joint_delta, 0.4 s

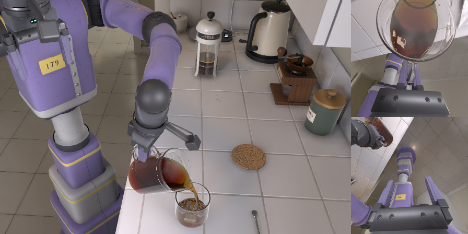R joints 150 28 -119 84 -42 99 -133, 325 -113 411, 0 0 -100, 0 -100 0, 68. L joints 95 9 -101 60 107 -87 -110, 408 17 164, -17 -5 -98, 36 -93 -2, 8. Torso joints 494. Camera 805 -255 683, -56 51 -65, 67 74 1

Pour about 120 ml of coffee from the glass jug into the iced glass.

R500500500501500500500500 L499496507480508489486492
